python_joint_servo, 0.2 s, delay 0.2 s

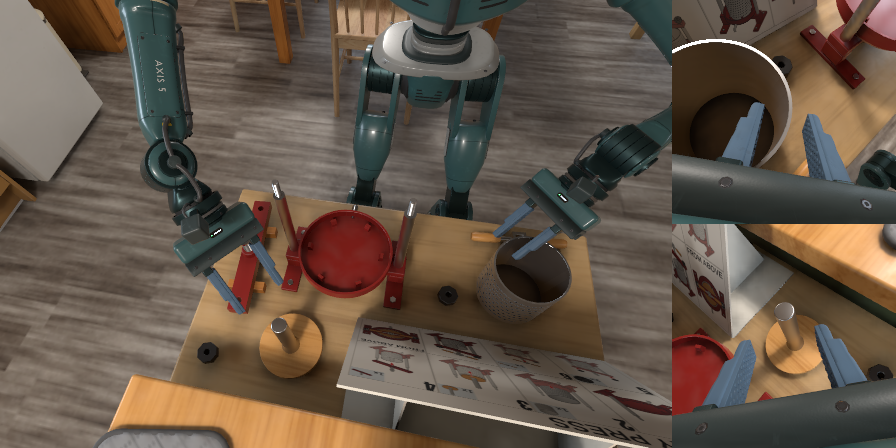R joints -66 143 32 74 3 28 -79, 639 -232 949, 47 56 -69, 77 -64 0, 56. L joints 27 54 -39 119 -117 53 -5, 461 153 885, 45 -56 -70, -77 -63 1, 38. Torso joints 383. Base. Camera 806 -60 1472, -49 -13 -86, -19 98 -4
right.servo_j([-1.159, 2.493, 0.558, 1.299, 0.052, 0.486, -1.382])
right.gripper.move(0.056)
left.servo_j([0.464, 0.948, -0.687, 2.077, -2.043, 0.926, -0.091])
left.gripper.move(0.038)
torso.move(0.383)
base.move(0.000, 0.000, 0.000)

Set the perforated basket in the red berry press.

left.servo_j([0.473, 0.883, -0.719, 2.023, -2.094, 0.919, -0.098])
